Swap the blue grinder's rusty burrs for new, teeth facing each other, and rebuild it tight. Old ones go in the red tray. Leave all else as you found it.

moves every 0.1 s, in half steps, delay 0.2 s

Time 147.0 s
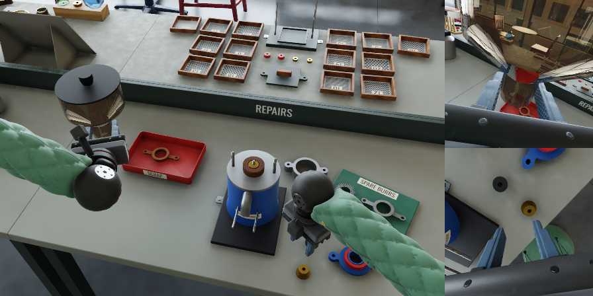C546 R539721385500600500550500413045e609669279 L425662426482516597598500519047e322601391

R473390543500534500500e478456563
R470398548500534500500
R466404557500534500500
R457418572500536500500
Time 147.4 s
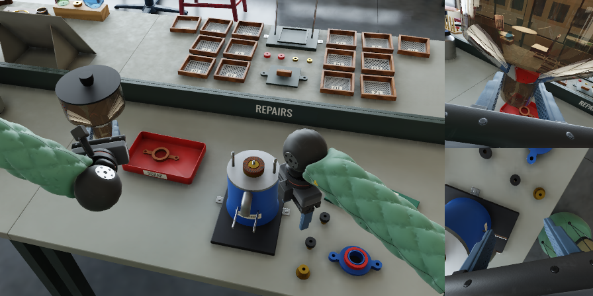C546 R534700395499600500527500404074e605660290 L425661425482516597598500519047e322601391

R452442583500536498500
R446466593501536498500e446472603
R443482600502534500500e440476604
R444494595502534500500e439488600
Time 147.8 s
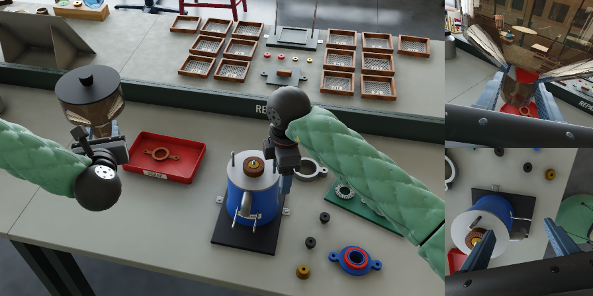C546 R525690411500600500505500400074e597653308 L425661426482516597598500519047e322601391

R450504586500532500500e441498592
R461518569502528500500
R475540543502524500500
R488558517502518500500
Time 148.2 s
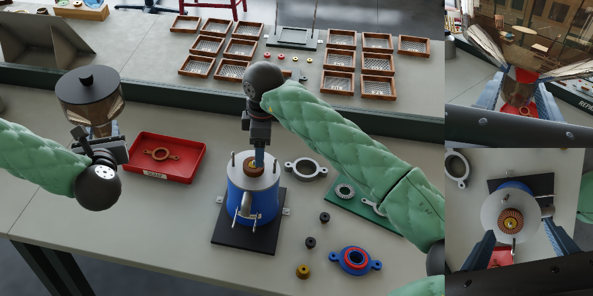C546 R515690429500600499482499402074e586650325 L425661426482516597598500519047e322600391

R497562503
R500558498
R501550498
R500536498
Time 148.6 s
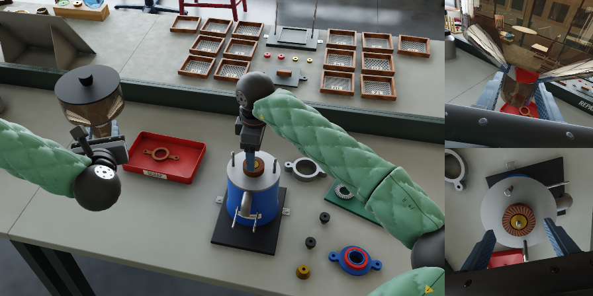C546 R514704431500600500475500403074e585656328 L425661425482516597598500519047e322600391

R500518498
hold
hold
hold
